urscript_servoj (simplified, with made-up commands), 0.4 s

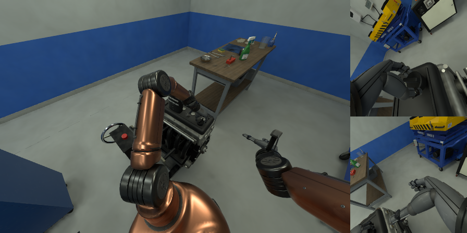R joints -48 15 -20 141 47 -31 48, 439 -1 1186, 53 72 -45, 63 -69 -35, 81, tips 13 -10 103, 18 89 104, 3 90 105, -11 90 102. L joints 34 45 11 90 21 33 -101, 524 291 968, 1 0 -100, -60 80 -1, 41, tips 14 -12 105, 21 -66 106, 5 -65 106, -8 -36 47. Torso joints 219. Camera 36 55 1605, 46 46 -76, 71 -71 0
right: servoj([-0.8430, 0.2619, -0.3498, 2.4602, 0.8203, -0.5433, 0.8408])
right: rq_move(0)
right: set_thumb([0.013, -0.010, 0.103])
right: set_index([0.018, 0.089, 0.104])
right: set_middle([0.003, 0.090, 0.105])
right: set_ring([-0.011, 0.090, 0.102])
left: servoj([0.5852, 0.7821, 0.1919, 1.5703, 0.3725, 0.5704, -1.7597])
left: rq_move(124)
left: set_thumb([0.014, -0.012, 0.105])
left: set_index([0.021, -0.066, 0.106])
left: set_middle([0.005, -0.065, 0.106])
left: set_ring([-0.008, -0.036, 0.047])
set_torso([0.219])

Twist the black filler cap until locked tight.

right: servoj([-0.8453, 0.2621, -0.3492, 2.4608, 0.8248, -0.5449, 0.8388])
left: servoj([0.5661, 0.8968, 0.2060, 1.3177, 0.1961, 0.9416, -1.9318])
left: rq_move(171)
left: set_thumb([0.017, -0.056, 0.086])
left: set_index([0.018, -0.040, 0.098])
left: set_middle([0.005, -0.042, 0.097])
left: set_ring([-0.009, -0.037, 0.047])
